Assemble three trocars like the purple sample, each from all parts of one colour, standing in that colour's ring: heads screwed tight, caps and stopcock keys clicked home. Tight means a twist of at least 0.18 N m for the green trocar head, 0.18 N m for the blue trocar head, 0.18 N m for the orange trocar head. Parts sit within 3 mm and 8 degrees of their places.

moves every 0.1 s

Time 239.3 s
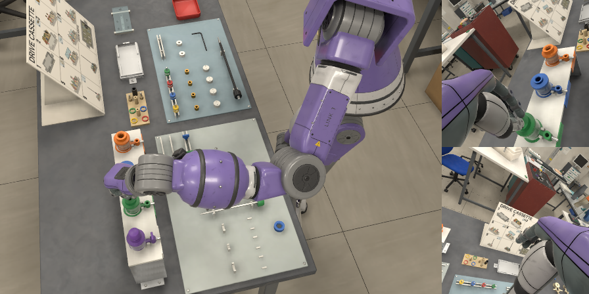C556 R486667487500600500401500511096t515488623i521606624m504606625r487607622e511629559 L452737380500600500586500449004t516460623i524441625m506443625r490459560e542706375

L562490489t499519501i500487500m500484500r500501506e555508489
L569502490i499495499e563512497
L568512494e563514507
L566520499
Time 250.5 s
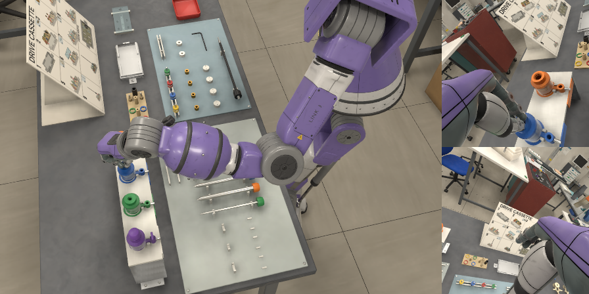C556 R486667487500600500401500511096t515488623i521606624m504606625r487607622e511629559 L443741404499600500586500448000t515459625i524450626m506450625r490460565e533713389

L501509500t501490497i498505498m500504498r500500497
L501509500500500499500t501486495i498506498m500506497r500500497
Lr500500497
Li498506497r500500497
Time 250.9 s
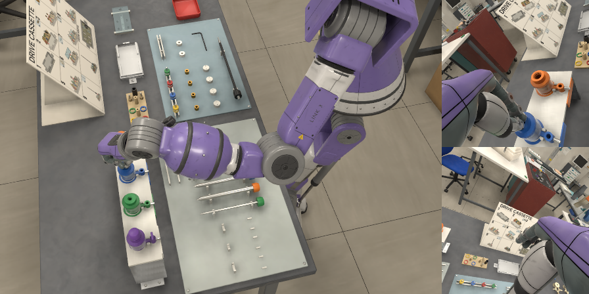C556 R486667487500600500401500511096t515488623i521606624m504606625r487607622e511630559 L443741404499600500586500448000t515458624i524451625m507451625r490460561e533714389

Lt501488495m499505497r500499497
Lr500499497
Lt502487495
Lr500499498
hold
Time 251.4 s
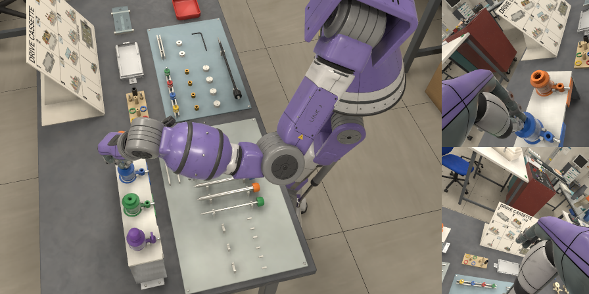C556 R486667487500600500401500511096t515488623i521606624m504606625r487607622e511630559 L443741404500600500586500448000t515458624i523451625m506451624r490458557e533714389

L500506501r500499499
L500498501r500499499
L500488501
L499480500
L500478499
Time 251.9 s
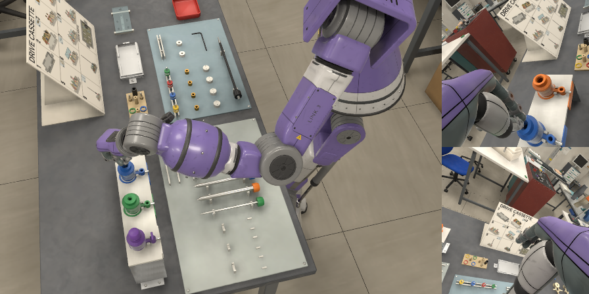C556 R486667487500600500401500511096t515488623i521606624m504606625r487607622e511629559 L443739404500600500586500448000t515457623i523450625m506451624r490457555e532712388

L500487500
hold
L500500500
hold
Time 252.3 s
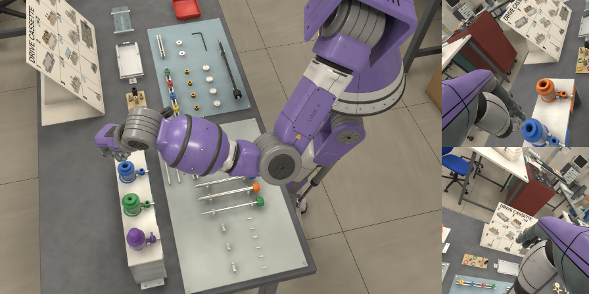C556 R486667487500600500401500511096t515488623i521606624m504606625r487607622e511629559 L443734404500600500586500448000t515457623i523450625m506451624r490457555e531711387

Lm500504498
Lt501494498i500497501m499506496
Lt499514503i501478505m498511483r500501502
Lt498537503i498459503m498512466r500501505
Lt497544501i493454498m499504458r500500507
